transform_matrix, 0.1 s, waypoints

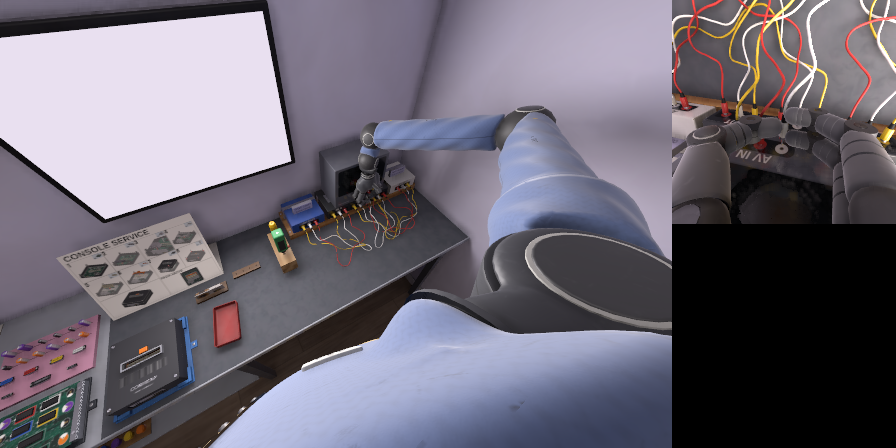R 729 -551 136, 9 -18 -98, -1 98 -18, 2, tips 0 -14 159, 15 10 160, -15 13 161. Base. Head -29 52. Camera 123 -46 926, 54 -29 -79, -48 -88 0
matrix: -0.995 -0.006 0.095 0.729 -0.023 0.983 -0.182 -0.551 -0.092 -0.183 -0.979 0.136; gripper: 0.002; thumb: 0.000 -0.014 0.159; index: 0.015 0.010 0.160; middle: -0.015 0.013 0.161
base: 0.000 0.000 0.000
head: -0.499 0.901

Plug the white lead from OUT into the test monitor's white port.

matrix: -0.995 -0.008 0.095 0.734 -0.025 0.983 -0.180 -0.551 -0.092 -0.182 -0.979 0.136; gripper: 0.000; thumb: 0.000 0.003 0.147; index: 0.015 -0.003 0.152; middle: -0.015 -0.003 0.152
head: -0.501 0.900
